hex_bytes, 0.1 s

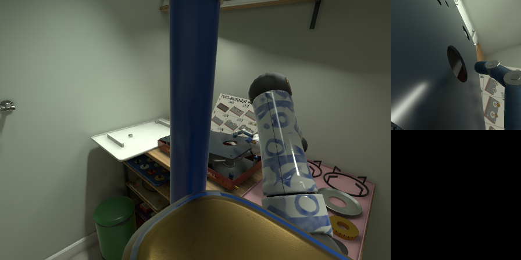R 206 395 796, -66 36 67, 49 -47 73, 67, tips 0 -43 146, 35 20 146, -37 20 146. Base. Camera 527, 2 38 92, 100 -4 0

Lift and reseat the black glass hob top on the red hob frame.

7E77EF7E280F7DB8037C98007F07FF80E8037FD800800800800800800
